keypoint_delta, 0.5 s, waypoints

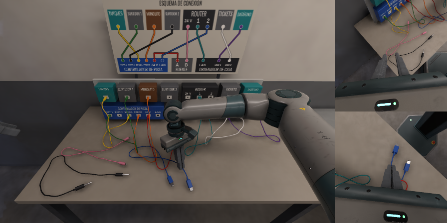R 58 546 351, 14 97 -22, -84 0 -54, 3. L -554 348 363, 33 82 47, 82 0 -57, 29. Base. Head 0 36. Camera 592, 0 59 81, 100 0 0

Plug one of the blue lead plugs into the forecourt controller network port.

R543530507520499512481499487 L500500500500501500500501500 B500500500
